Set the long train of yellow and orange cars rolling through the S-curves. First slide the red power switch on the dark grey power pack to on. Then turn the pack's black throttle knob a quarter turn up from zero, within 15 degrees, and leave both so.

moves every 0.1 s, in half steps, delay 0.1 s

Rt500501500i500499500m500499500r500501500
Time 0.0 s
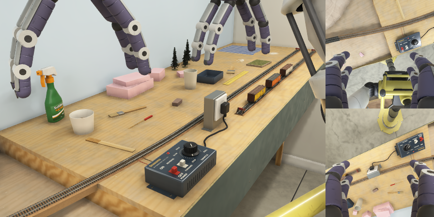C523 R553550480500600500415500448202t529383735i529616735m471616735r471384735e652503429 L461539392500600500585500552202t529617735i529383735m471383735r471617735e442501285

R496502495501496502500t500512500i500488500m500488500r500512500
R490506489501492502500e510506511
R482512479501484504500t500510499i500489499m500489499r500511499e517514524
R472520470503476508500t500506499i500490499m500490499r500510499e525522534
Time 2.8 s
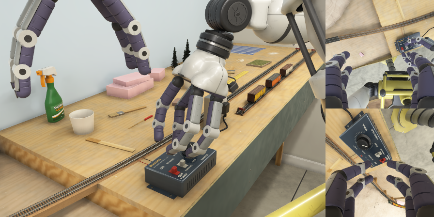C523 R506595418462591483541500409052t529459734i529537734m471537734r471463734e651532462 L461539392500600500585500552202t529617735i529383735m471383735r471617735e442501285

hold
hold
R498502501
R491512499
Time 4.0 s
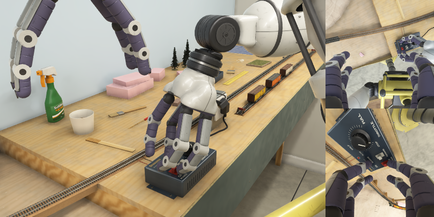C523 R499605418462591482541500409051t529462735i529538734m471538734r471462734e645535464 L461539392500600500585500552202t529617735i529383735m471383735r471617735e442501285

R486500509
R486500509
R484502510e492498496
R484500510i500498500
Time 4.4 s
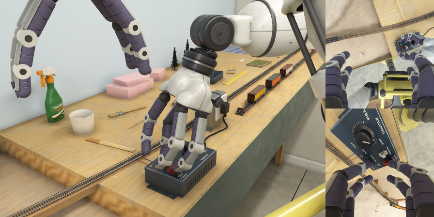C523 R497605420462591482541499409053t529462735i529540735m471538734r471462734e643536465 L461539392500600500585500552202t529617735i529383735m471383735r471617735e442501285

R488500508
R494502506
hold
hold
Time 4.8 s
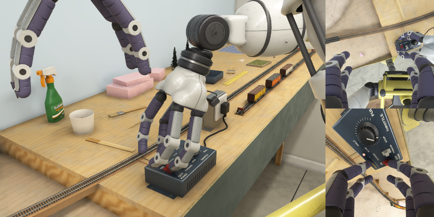C523 R495605422462591482541499409053t529462735i529541735m471538734r471462734e641536464 L461539392500600500585500552202t529617735i529383735m471383735r471617735e442501285

hold
R500488500i500496499
R502474499
R508460504501504502500e513482489
R517456511500506500500i500499500e521480488
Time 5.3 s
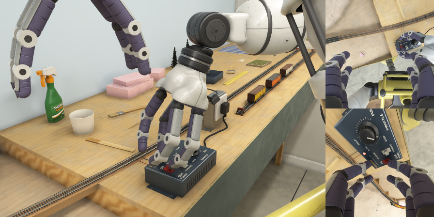C523 R495603422462591482541500409051t529462735i529538734m471538734r471462734e641535464 L461539392500600500585500552202t529617735i529383735m471383735r471617735e442501285

R532466531500508500500i500501500e537490495
R545480548500510500500e554500502
R554490557500512500500e562508508
R557496552500510500500e562510508
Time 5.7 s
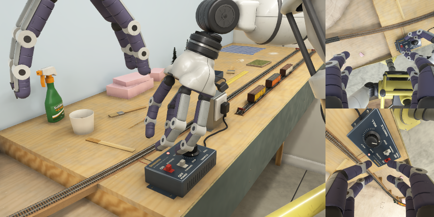C523 R501595428460591485535500406051t529462735i529538734m471538734r471462734e649533463 L461539392500600500585500552202t529617735i529383735m471383735r471617735e442501284

R544510542500508500500
R532526529501508497500
R516534515
R506532504e504506505
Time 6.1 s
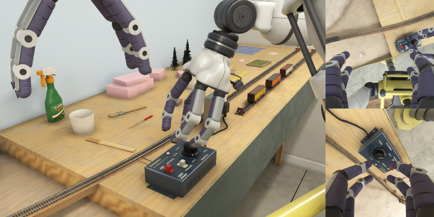C523 R511598437459590488529500404051t529462735i529538734m471538734r471462734e661536465 L461539392500600500585500552202t529617735i529383735m471383735r471617735e442501284

R501530502e499502503
R500524500
R500514500
hold
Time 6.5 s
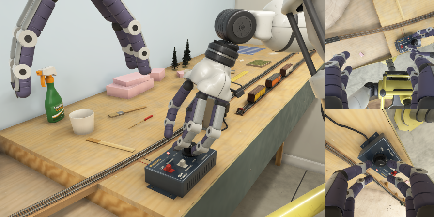C523 R512604438459591488528500404051t529462735i529538734m471538734r471462734e662537466 L461539392500600500585500552202t529617735i529383735m471383735r471617735e442501285

hold
hold
Rt500507499i500495500m500495500r500505500
Rt500513499i500489500m500489500r500511500
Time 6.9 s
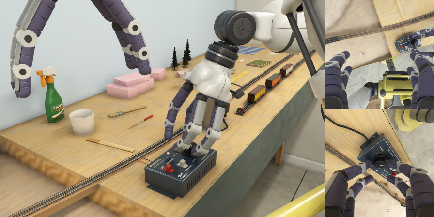C523 R512604438460591488528500404051t529462735i529538734m471538734r471462734e662537466 L461539392500600500585500552202t529617735i529383735m471383735r471617735e442501285

Rm500488500r500511500
Rt500504500i500491500m500495500r500505500
Rt500499500i500501500m500495500r500505500
Rt500503499i500495498m500497499r500504499
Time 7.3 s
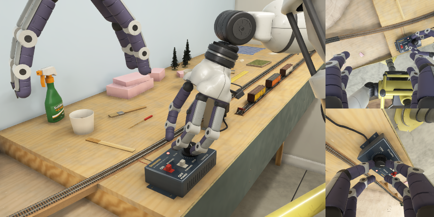C523 R512604438460591488528500404032t529472734i529530735m471528734r471472734e662537466 L461539392500600500585500552202t529617735i529383735m471383735r471617735e442501285

Rt500509497i500488496m500489496r500511496
Rt500514495i500480493m500483493r500516493
R500500500500502500500i500479493m500485494r500515494
R500500500500508500500t500513496i500479493m500490497r500510497
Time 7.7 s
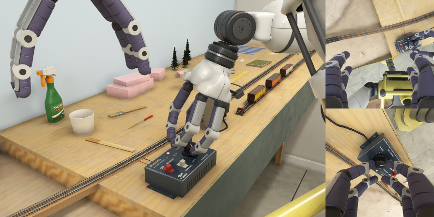C523 R512604438460591488528500404030t529474734i529529734m471514729r471485729e662537466 L461539392500600500585500552202t529617735i529383735m471383735r471617735e442501285

R499500503500518500500i500479493
R499500504500528500500e508470476
R499500504500534500500i500481494m500498500r500502500
R499500504500538500500t500511496i500483494m500500499r500499500
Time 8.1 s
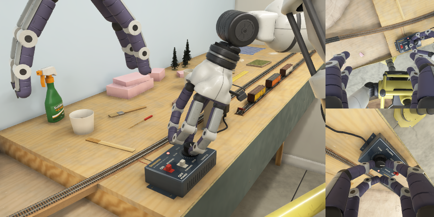C523 R512604439458591494512500401029t529474734i529529734m471511729r471489729e663534463 L461539392500600500585500552202t529617735i529383735m471383735r471617735e442501285

R499500504500538500500t500510496i500485495m500502500r500498500e502454459
R499500504503538501500t500509497i500486496m500503501r500497501
R499500503503538501500t500508497i500486496
R499500504500538500500t500510497i500485496m500501501r500499501e490456455
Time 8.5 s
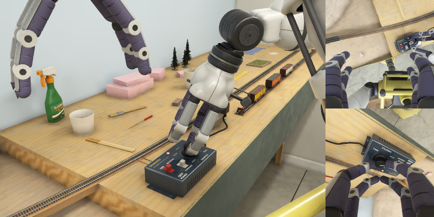C523 R512604440458591507484500401030t529474734i529529734m471513730r471486730e663525455 L461539392500600500585500552202t529617735i529383735m471383735r471617735e442501285

R499500504500538500500m500499500r500501500
R499500504500538500500
R499502504502536499500e481458452
R499502504502536499500t500509497i500487496m500502500r500498500
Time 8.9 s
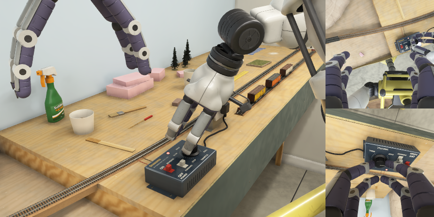C523 R512604442462591518457499410030t529473734i529529734m471513730r471487730e661516446 L461539392500600500585500552202t529617735i529383735m471383735r471617735e442501285

R499500504502538499500t500508497i500488496m500503501r500497501e473470465
R501502504500538500500i500489496m500503501e472484480
R501502504500538500500
R501500504502538499500t500510497i500487496m500499500r500501500e468480471
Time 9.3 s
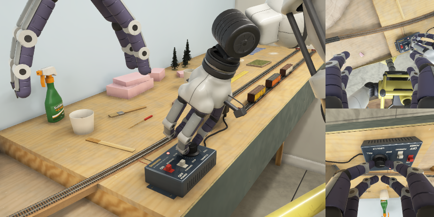C523 R513604443469591527433500425030t529473734i529529734m471515731r471484731e655510438 L461539392500600500585500552202t529617735i529383735m471383735r471617735e442501285

R501500502502538499500i500485496m500498499r500502499e464492487
R501500504500538500500t500511496i500485495m500497499r500503499
R501502504500538500500t500511496i500487495m500498499r500501499
R501502502502536499500t500510497i500487496m500500501e462494488
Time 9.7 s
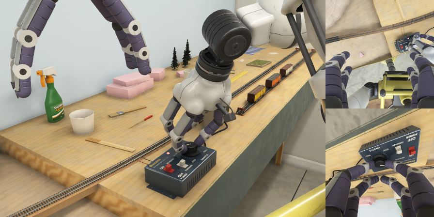C523 R514604444478591535415500448030t529473734i529528734m471514730r471486730e648507434 L461539392500600500585500552202t529617735i529383735m471383735r471617735e442501285

R501500502502536499500e461502497
R501502504500532500500
R501502502500524500500i500489497m500501500r500498501
Rt500509497
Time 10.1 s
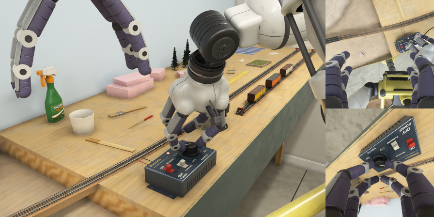C523 R516604445488591540405500470030t529473735i529528734m471514731r471486730e641505431 L461539392500600500585500552202t529617735i529383735m471383735r471617735e442501285

Ri499490497m500502500r500498501
Rr500498501
hold
Ri499490497r500499500
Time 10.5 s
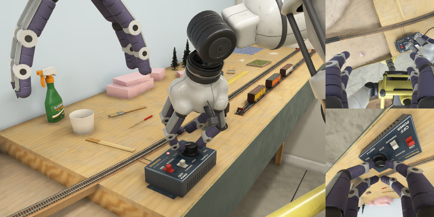C523 R516604445489591540404500473030t529473735i529528734m471516731r471484731e639505430 L461539392500600500585500552202t529617735i529383735m471383735r471617735e442501285

hold
R498502501501502502500
Ri499489497m500499500r500501500
R498502501500500500500t501510496i499489496m500499499
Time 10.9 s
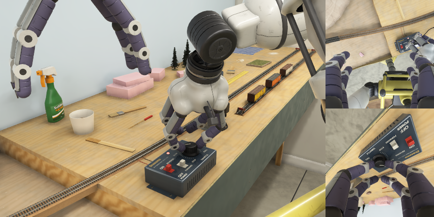C523 R516604445489591541403500474030t529473735i529528734m471516731r471483731e639505429 L461539392500600500585500552202t529617735i529383735m471383735r471617735e442501285

R500500500500500500500i499489496
Ri499489496
Ri499489497r500501500
hold
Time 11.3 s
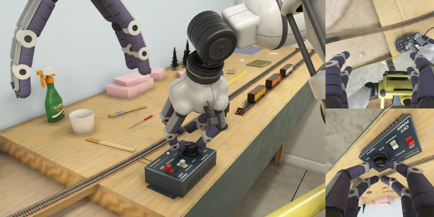C523 R516604445489591541403500474030t530473734i529528734m471515730r471484731e639505429 L461539392500600500585500552202t529617735i529383735m471383735r471617735e442501285

R500500500
hold
hold
hold
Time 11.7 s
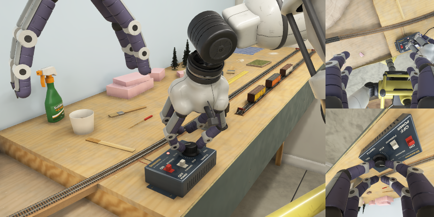C523 R516604445489591541403500474030t530473734i529529734m471515730r471485731e640505429 L461539392500600500585500552202t529617735i529383735m471383735r471617735e442501285

hold
Rt500505498i500494498
Rt500499500i500499500
Rt500498500i500502500m500502500r500498500
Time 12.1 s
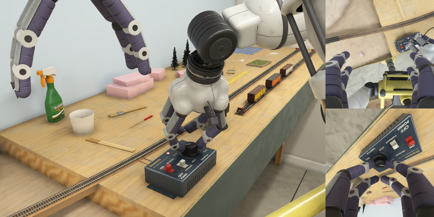C523 R516604445489591541403500474031t530473734i529529734m471515730r471485731e640505429 L461539392500600500585500552202t529617735i529383735m471383735r471617735e442501285

Rt500496500i500504500m500505500r500495500
hold
hold
Rt499500500i500499500m500508502r500492502
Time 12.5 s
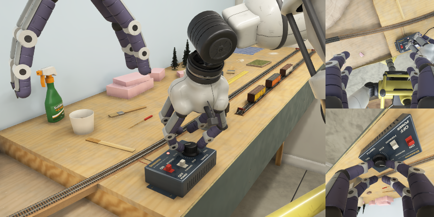C523 R516604445489591541403500474038t530469734i529533735m471519730r471481731e640505429 L461539392500600500585500552202t529617735i529383735m471383735r471617735e442501285

Rt500501500m500509503r500491503
R500494500t500493500i500506500m500516504r500484503
R498482501m500513503r500487502
R499464498m500510501
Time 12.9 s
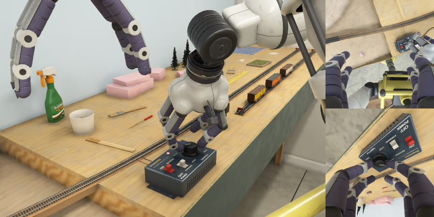C523 R516603445489591541403500474044t530465734i529535735m471532734r471468734e640505429 L461539392500600500585500552202t529617735i529383735m471383735r471617735e442501285

R503444497r500496500e512492487
R512430492t500490500i500511500m500512500r500488500e520498502
R526420484t500478500i500522500m500523500r500477500e527506516
R540424481t500468500i500532500m500532500r500467500e536504511
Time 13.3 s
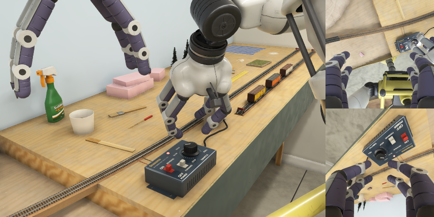C523 R518590443488591541404499474062t530456734i529544735m471543734r471457734e643504429 L461539391500600500585500552202t529617735i529383735m471383735r471617735e442501285

R552430473t500464500i500536500m500537500r500463500e540508518
R556442467t500466500i500538500m500538500r500462500e541506513
R556456472t500468500i500538499m500532500r500468500e541498496
R548466474t500468500i500528500m500534499r500466499
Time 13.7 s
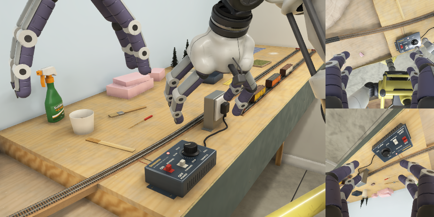C523 R529576437487590541404499473151t530411735i529588736m471589735r471412735e652505432 L461539392500600500585500552202t529617735i529383735m471383735r471617735e442501285

R535478479499500496500t500479500i500519499
R519490489t500489500i500512500
R506498498t500498500m500503500r500497500
Rt500497500i500503500
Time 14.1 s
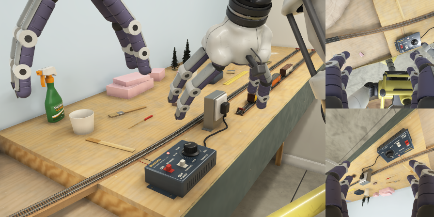C523 R535572434488590541404499473202t530385735i529616735m471617734r471384734e659505431 L461539392500600500585500552202t529617735i529383735m471383735r471617735e442501285

Rt500499500
hold
hold
hold
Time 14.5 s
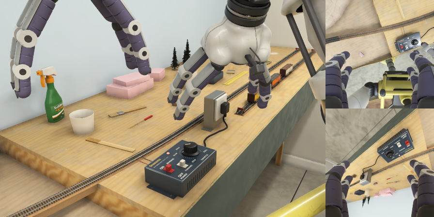C523 R535572434489591540404500473202t530383735i529617735m471617734r471383734e658505430 L461539392500600500585500552202t529617735i529383735m471383735r471617735e442501285

hold
R502500499
hold
R500500500
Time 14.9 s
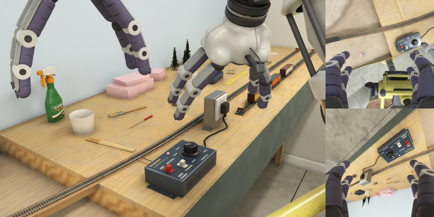C523 R535572434489591541404500473202t530383735i529617735m471617734r471383734e658505430 L461539392500600500585500552202t529617735i529383735m471383735r471617735e442501285

hold
hold
hold
hold
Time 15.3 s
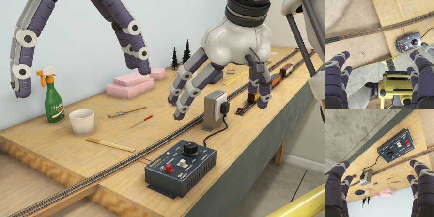C523 R535572434489591540404500473202t530383735i529617735m471617734r471383734e658505430 L461539392500600500585500552202t529617735i529383735m471383735r471617735e442501285

hold
hold
hold
hold
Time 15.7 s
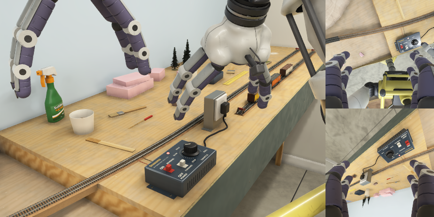C523 R535572434489591540404500473202t530383735i529617735m471617734r471383734e658505430 L461539392500600500585500552202t529617735i529383735m471383735r471617735e442501285

hold
hold
hold
hold
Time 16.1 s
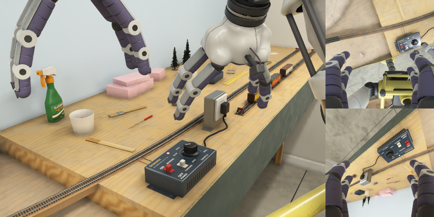C523 R535572434489591540404500473202t530383735i529617735m471617734r471383734e658505430 L461539392500600500585500552202t529617735i529383735m471383735r471617735e442501285

hold
hold
hold
hold
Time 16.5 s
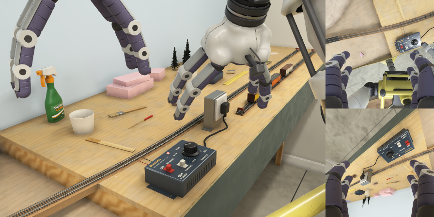C523 R535572434489591540404500473202t530383735i529617735m471617734r471383734e658505430 L461539392500600500585500552202t529617735i529383735m471383735r471617735e442501285

hold
hold
hold
hold
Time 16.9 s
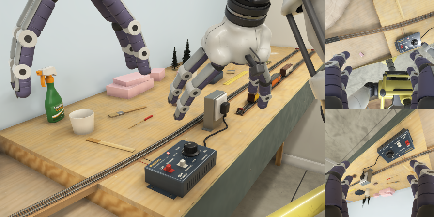C523 R535572434489591540404500473202t530383735i529617735m471617734r471383734e658505430 L461539392500600500585500552202t529617735i529383735m471383735r471617735e442501285

hold
hold
hold
hold
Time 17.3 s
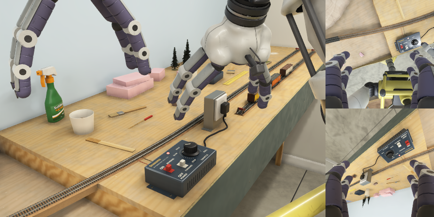C523 R535572434489591540404500473202t530383735i529617735m471617734r471383734e658505430 L461539392500600500585500552202t529617735i529383735m471383735r471617735e442501285

hold
hold
hold
hold
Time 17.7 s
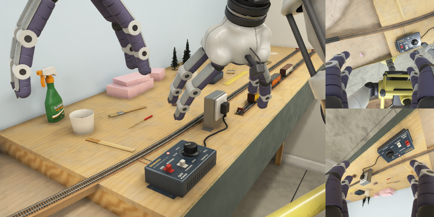C523 R535572434489591540404500473202t530383735i529617735m471617734r471383734e658505430 L461539392500600500585500552202t529617735i529383735m471383735r471617735e442501285

hold
hold
hold
hold
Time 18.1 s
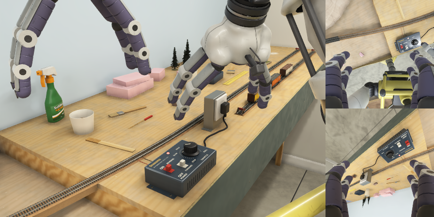C523 R535572434489591540404500473202t530383735i529617735m471617734r471383734e658505430 L461539392500600500585500552202t529617735i529383735m471383735r471617735e442501285

hold
hold
hold
hold
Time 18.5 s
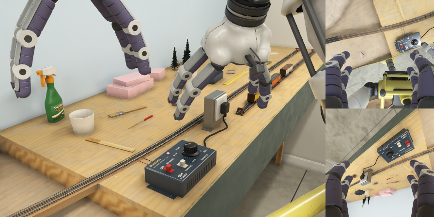C523 R535572434489591540404500473202t530383735i529617735m471617734r471383734e658505430 L461539392500600500585500552202t529617735i529383735m471383735r471617735e442501285

hold
hold
hold
hold
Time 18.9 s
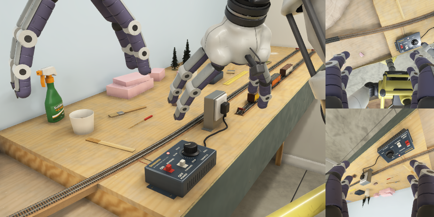C523 R535572434489591540404500473202t530383735i529617735m471617734r471383734e658505430 L461539392500600500585500552202t529617735i529383735m471383735r471617735e442501285

hold
hold
hold
hold
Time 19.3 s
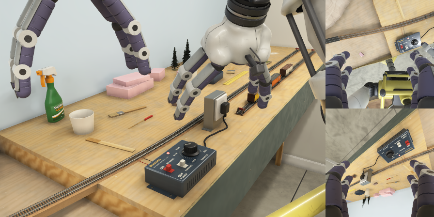C523 R535572434489591540404500473202t530383735i529617735m471617734r471383734e658505430 L461539392500600500585500552202t529617735i529383735m471383735r471617735e442501285

hold
hold
hold
hold
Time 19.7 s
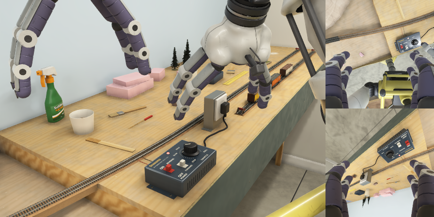C523 R535572434489591540404500473202t530383735i529617735m471617734r471383734e658505430 L461539392500600500585500552202t529617735i529383735m471383735r471617735e442501285

hold
hold
hold
hold
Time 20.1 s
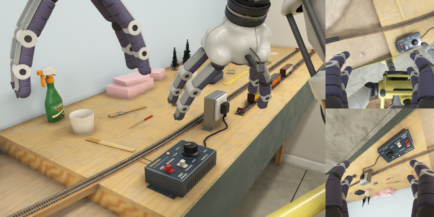C523 R535572434489591540404500473202t530383735i529617735m471617734r471383734e658505430 L461539392500600500585500552202t529617735i529383735m471383735r471617735e442501285

hold
hold
hold
hold
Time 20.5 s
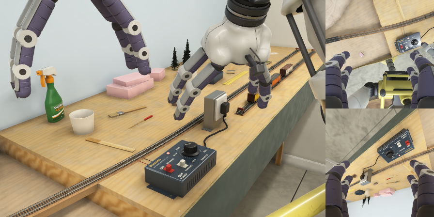C523 R535572434489591540404500473202t530383735i529617735m471617734r471383734e658505430 L461539392500600500585500552202t529617735i529383735m471383735r471617735e442501285

hold
hold
hold
hold
